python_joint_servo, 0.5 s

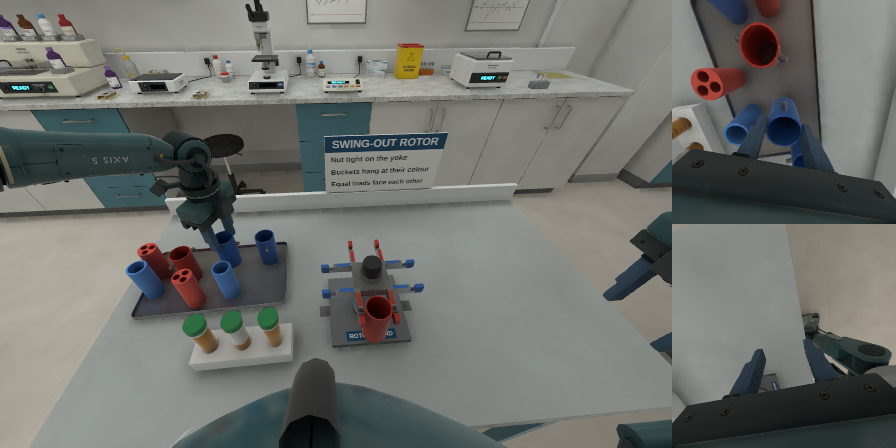R joints 103 104 -81 137 -76 106 -55, 240 -384 234, 0 0 -100, -100 -1 0, 53. L joints 104 35 -120 82 -75 71 -69, 534 221 114, 0 1 -100, 94 -34 0, 45. Torso joints 446. Base. Camera 113 -6 521, 74 -5 -67, -7 -100 0
right.servo_j([1.792, 1.813, -1.415, 2.399, -1.325, 1.858, -0.959])
right.gripper.move(0.053)
left.servo_j([1.821, 0.616, -2.097, 1.439, -1.309, 1.235, -1.199])
left.gripper.move(0.045)
torso.move(0.446)
base.move(0.000, 0.000, 0.000)

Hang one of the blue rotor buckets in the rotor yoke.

right.servo_j([1.791, 1.816, -1.416, 2.398, -1.327, 1.857, -0.963])
left.servo_j([2.022, 0.565, -1.999, 1.471, -1.179, 1.449, -1.279])
left.gripper.move(0.039)
